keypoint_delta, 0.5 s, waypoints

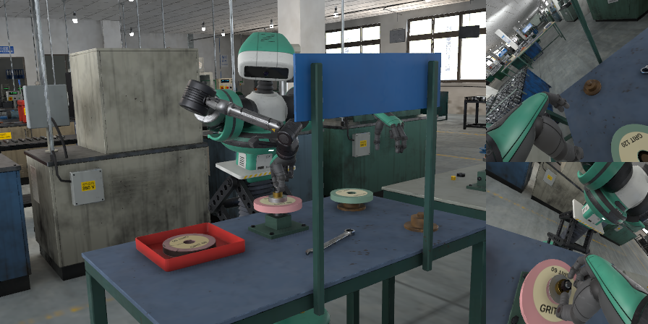R 96 350 1471, 0 100 0, -14 0 99, 16, tips 17 25 106, 17 68 108, 6 43 74, -10 41 66, -22 39 60. L 495 257 1673, 0 100 -1, -57 1 82, 78, tips 15 0 124, 24 -93 126, 6 -94 126, -10 -40 66, -21 -39 59. Base. Camera 475, -1 17 99, 100 4 0

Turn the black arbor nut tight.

R497500500526499520473499482t500500500i500500500m500500500r500500499l500500500 L500500500503500497498500504t500500500i500500500m500500500r500500500l500500500 B500500500
